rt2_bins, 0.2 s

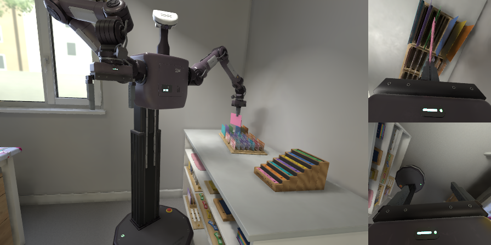R 318 -382 1135, 0 0 -100, 0 -100 0, 110. L 105 741 992, 0 0 -100, 44 90 0, 0. Base. Camera 873 -606 1198, -71 68 -19, 68 73 4

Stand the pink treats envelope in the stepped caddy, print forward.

0 128 128 128 128 128 128 0 140 114 127 128 128 156 255 128 128 128
